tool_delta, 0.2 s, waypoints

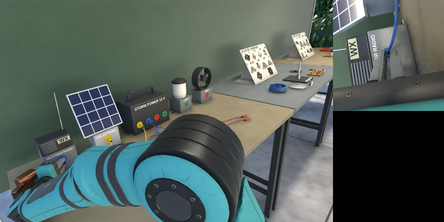R -445 448 633, -10 6 99, 4 100 -6, 9. Camera 500, -4 39 92, 100 9 0

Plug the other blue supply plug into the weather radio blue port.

R495499509501499500491
